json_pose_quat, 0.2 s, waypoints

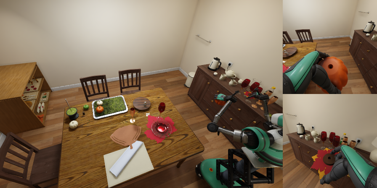R 610 -208 403, 55 13 -83, 49 -85 20, 62, tips 15 -6 125, 15 97 126, 6 45 63, -10 43 56, -22 42 51. L 520 217 431, 27 -46 -84, -86 -51 0, 96, tips 15 19 119, 21 -107 124, 4 -108 125, -13 -105 122, -27 -100 105. Base. Camera -452 1208 1414, 73 -6 -68, -4 -100 5
{"right": {"position": [0.610, -0.208, 0.403], "rotation": [0.019, 0.916, 0.275, 0.292], "gripper": 0.062, "thumb": [0.015, -0.006, 0.125], "index": [0.015, 0.097, 0.126], "middle": [0.006, 0.045, 0.063], "ring": [-0.010, 0.043, 0.056], "little": [-0.022, 0.042, 0.051]}, "left": {"position": [0.520, 0.217, 0.431], "rotation": [0.140, 0.836, -0.473, 0.242], "gripper": 0.096, "thumb": [0.015, 0.019, 0.119], "index": [0.021, -0.107, 0.124], "middle": [0.004, -0.108, 0.125], "ring": [-0.013, -0.105, 0.122], "little": [-0.027, -0.100, 0.105]}, "base": [0.000, 0.000, 0.000]}

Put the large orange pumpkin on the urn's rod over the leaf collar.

{"right": {"position": [0.609, -0.208, 0.403], "rotation": [0.019, 0.915, 0.275, 0.294], "gripper": 0.047, "thumb": [0.015, 0.004, 0.126], "index": [0.015, 0.087, 0.127]}, "left": {"position": [0.521, 0.217, 0.431], "rotation": [0.138, 0.836, -0.473, 0.240], "thumb": [0.012, 0.009, 0.121], "index": [0.020, -0.102, 0.125], "middle": [0.004, -0.102, 0.125], "ring": [-0.011, -0.100, 0.124], "little": [-0.028, -0.101, 0.104]}, "base": [0.059, -0.009, 0.046]}
